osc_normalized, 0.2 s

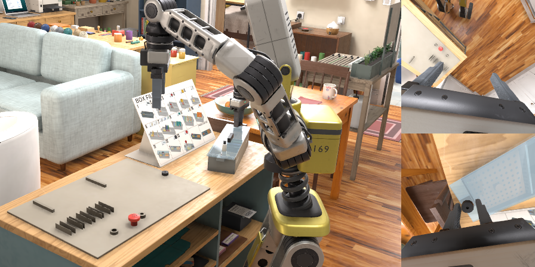R 98 -767 95, 1 0 -100, 49 87 1, 35. L 392 242 511, 0 0 -100, 0 100 0, 110. Base. Camera 303 1457 878, -1 -94 -35, -100 0 5

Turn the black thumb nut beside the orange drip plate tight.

[0.000, 0.000, 0.000, 0.001, -0.002, 0.649, 0.37, 0.000, 0.000, 0.000, 0.000, 0.000, 0.000, -1.00, 0.000, 0.000, 0.000]
